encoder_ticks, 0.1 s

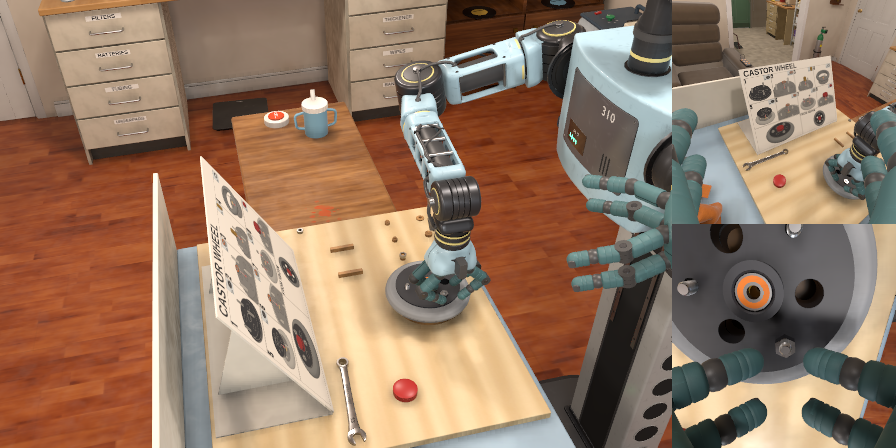R joints 80 10 -95 97 79 -84 -95, 378 50 70, 0 0 -100, -100 -6 0, 21, tips 19 -19 109, 19 19 109, -19 19 109, -19 -19 109. L joints -4 48 72 134 -68 91 -90, 334 346 445, 78 -56 -27, -55 -83 11, 112, tips 19 66 131, 19 -66 131, -19 -66 131, -19 66 131. Torso joints 741. Base. Camera 721 883 942, -14 -78 -62, -98 21 -4
2954,2157,962,3153,2944,1093,969,21,19,-19,109,19,19,109,-19,19,109,-19,-19,109,2006,2593,2872,3578,1276,3078,1025,112,19,66,131,19,-66,131,-19,-66,131,-19,66,131,741,0,0,2048

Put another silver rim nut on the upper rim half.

2989,2246,959,3220,2973,1096,882,22,19,-19,109,19,19,109,-19,20,109,-19,-19,109,2006,2596,2872,3578,1277,3077,1028,112,19,66,131,19,-66,131,-19,-66,131,-19,66,131,740,0,0,2048
